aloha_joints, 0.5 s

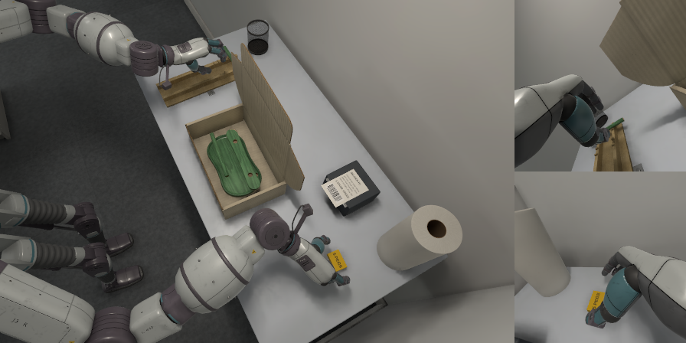R joints 47 41 -22 84 -1 -78 120, 843 -569 72, 64 -3 -77, -5 -100 0, 64, tips 22 1 153, 22 116 154, 8 55 93. L joints 67 48 -66 112 -4 -68 73, 793 197 140, 53 13 -83, -84 -2 -54, 45, tips 21 -25 153, 29 -91 154, 6 -91 155. Torso joints 521. Base. Camera 574 -627 992, 19 39 -90, 90 -43 0
[1.169, 0.833, -1.160, 1.953, -0.070, -1.188, 1.269, 0.38, 0.021, -0.025, 0.153, 0.029, -0.091, 0.154, 0.006, -0.091, 0.155, 0.827, 0.708, -0.381, 1.461, -0.015, -1.356, 2.086, 0.54, 0.022, 0.001, 0.153, 0.022, 0.116, 0.154, 0.008, 0.055, 0.093, 0.521, 0.000, 0.000, 0.000]

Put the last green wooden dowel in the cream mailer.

[1.099, 0.831, -1.135, 1.731, -0.326, -0.943, 1.436, 0.38, 0.021, -0.025, 0.153, 0.029, -0.091, 0.154, 0.006, -0.090, 0.155, 0.828, 0.709, -0.380, 1.464, -0.015, -1.359, 2.086, 0.54, 0.022, 0.001, 0.154, 0.022, 0.116, 0.154, 0.008, 0.054, 0.092, 0.520, 0.000, 0.000, 0.000]
